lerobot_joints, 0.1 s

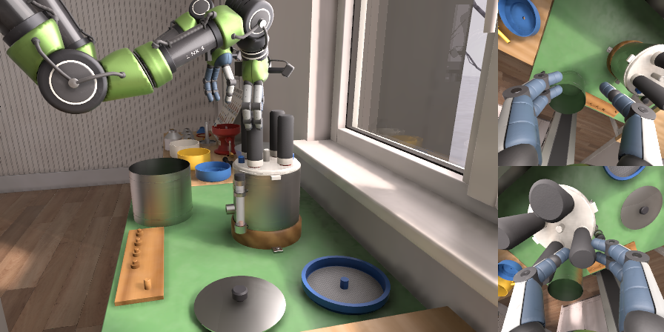R joints -13 27 89 31 -90 133, 626 -36 303, 0 0 -100, -38 -92 0, 32, tips 0 -24 144, 12 23 146, -12 26 146. L joints 6 20 106 38 -106 127, 576 208 332, 0 1 -100, 44 -90 -1, 55, tips 0 37 145, 12 -35 146, -12 -36 147. Torso joints 706. Base. Camera 450 -850 452, 18 94 -29, 98 -19 -1
{"right_j1.pos": -13.0, "right_j2.pos": 27.1, "right_j3.pos": 89.0, "right_j4.pos": 31.5, "right_j5.pos": -90.0, "right_j6.pos": 132.9, "right_grip.pos": 25, "right_thumb_x.pos": 0.0, "right_thumb_y.pos": -24.3, "right_thumb_z.pos": 144.4, "right_index_x.pos": 11.5, "right_index_y.pos": 23.1, "right_index_z.pos": 145.6, "right_middle_x.pos": -11.5, "right_middle_y.pos": 26.2, "right_middle_z.pos": 146.4, "left_j1.pos": 6.1, "left_j2.pos": 19.8, "left_j3.pos": 106.0, "left_j4.pos": 38.5, "left_j5.pos": -105.6, "left_j6.pos": 127.2, "left_grip.pos": 44, "left_thumb_x.pos": 0.0, "left_thumb_y.pos": 36.7, "left_thumb_z.pos": 145.5, "left_index_x.pos": 11.5, "left_index_y.pos": -35.2, "left_index_z.pos": 146.1, "left_middle_x.pos": -11.5, "left_middle_y.pos": -35.8, "left_middle_z.pos": 146.9, "t1.pos": 705.8, "forward.pos": 0.0, "left.pos": 0.0, "turn_left.pos": 0.0}

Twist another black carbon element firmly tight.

{"right_j1.pos": -13.1, "right_j2.pos": 26.8, "right_j3.pos": 89.1, "right_j4.pos": 31.3, "right_j5.pos": -89.7, "right_j6.pos": 133.3, "right_grip.pos": 31, "right_thumb_x.pos": 0.0, "right_thumb_y.pos": -28.3, "right_thumb_z.pos": 144.4, "right_index_x.pos": 11.5, "right_index_y.pos": 27.1, "right_index_z.pos": 145.5, "right_middle_x.pos": -11.5, "right_middle_y.pos": 30.2, "right_middle_z.pos": 146.4, "left_j1.pos": 6.1, "left_j2.pos": 19.8, "left_j3.pos": 106.0, "left_j4.pos": 38.5, "left_j5.pos": -105.6, "left_j6.pos": 127.2, "left_grip.pos": 44, "left_thumb_x.pos": 0.0, "left_thumb_y.pos": 36.1, "left_thumb_z.pos": 145.5, "left_index_x.pos": 11.5, "left_index_y.pos": -35.6, "left_index_z.pos": 146.2, "left_middle_x.pos": -11.5, "left_middle_y.pos": -35.7, "left_middle_z.pos": 147.0, "t1.pos": 705.7, "forward.pos": 0.0, "left.pos": 0.2, "turn_left.pos": 0.0}
